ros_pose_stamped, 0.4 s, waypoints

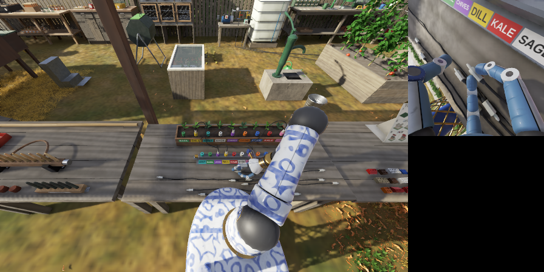R 371 -71 30, 1 67 -75, -1 -75 -67, 35, tips 0 -53 147, 13 0 144, -10 -3 141. Base. Head 0 51. Camera 16 151 826, 63 0 -78, 0 -100 0
pose: {position: {x: 0.3711, y: -0.0709, z: 0.0295}, orientation: {x: -0.934, y: 0.005, z: -0.004, w: 0.356}}
gripper: {position: 0.0347}
thumb: {thumb_x: 0.0000, thumb_y: -0.0526, thumb_z: 0.1469}
index: {index_x: 0.0131, index_y: -0.0001, index_z: 0.1435}
middle: {middle_x: -0.0099, middle_y: -0.0028, middle_z: 0.1407}
base: {forward: 0.0000, left: 0.0000, turn_left: 0.000}
head: {pan: -0.005, tilt: 0.893}

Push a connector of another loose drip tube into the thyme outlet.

pose: {position: {x: 0.3848, y: -0.0673, z: 0.0187}, orientation: {x: -0.937, y: 0.033, z: -0.018, w: 0.348}}
gripper: {position: 0.0194}
thumb: {thumb_x: 0.0000, thumb_y: -0.0527, thumb_z: 0.1469}
index: {index_x: -0.0060, index_y: -0.0021, index_z: 0.1336}
middle: {middle_x: 0.0084, middle_y: -0.0025, middle_z: 0.1300}
base: {forward: -0.0002, left: 0.0000, turn_left: 0.000}
head: {pan: -0.004, tilt: 0.893}
